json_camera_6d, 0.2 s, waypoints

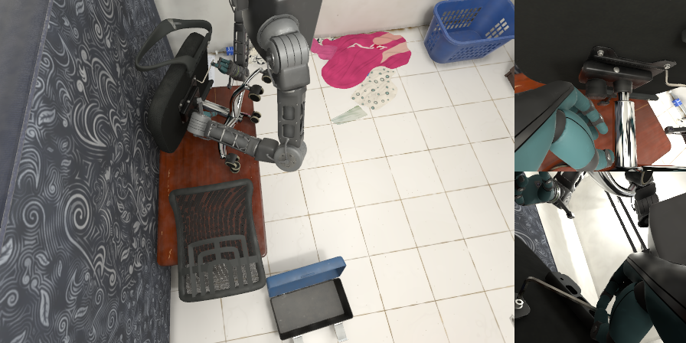R -211 -495 1359, -84 -21 -50, 42 33 -84, 0, tips 17 38 107, 19 51 109, 7 45 63, -10 43 56. L -201 -249 1303, 52 -33 78, 83 -3 -56, 22, tips 15 -28 124, 21 -66 126, 4 -66 125, -12 -66 122. Base. Camera 1839, 1 -34 -94
{"right": {"position": [-0.211, -0.495, 1.359], "rotation": [-0.342, 0.920, 0.192, 0.422, 0.333, -0.843], "gripper": 0.000, "thumb": [0.017, 0.038, 0.107], "index": [0.019, 0.051, 0.109], "middle": [0.007, 0.045, 0.063], "ring": [-0.010, 0.043, 0.056]}, "left": {"position": [-0.201, -0.249, 1.303], "rotation": [-0.206, -0.944, -0.259, 0.826, -0.026, -0.563], "gripper": 0.022, "thumb": [0.015, -0.028, 0.124], "index": [0.021, -0.066, 0.126], "middle": [0.004, -0.066, 0.125], "ring": [-0.012, -0.066, 0.122]}, "base": [0.000, 0.000, 0.000]}

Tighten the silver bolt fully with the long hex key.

{"right": {"position": [-0.208, -0.492, 1.352], "rotation": [-0.332, 0.903, 0.274, 0.400, 0.398, -0.825], "gripper": 0.000, "thumb": [0.019, 0.057, 0.092], "index": [0.022, 0.037, 0.100], "middle": [0.007, 0.045, 0.064], "ring": [-0.010, 0.043, 0.056]}, "left": {"position": [-0.200, -0.248, 1.303], "rotation": [-0.206, -0.944, -0.259, 0.826, -0.026, -0.563], "gripper": 0.022, "thumb": [0.015, -0.028, 0.124], "index": [0.021, -0.066, 0.126], "middle": [0.004, -0.066, 0.124], "ring": [-0.012, -0.066, 0.122]}, "base": [0.000, 0.000, 0.000]}
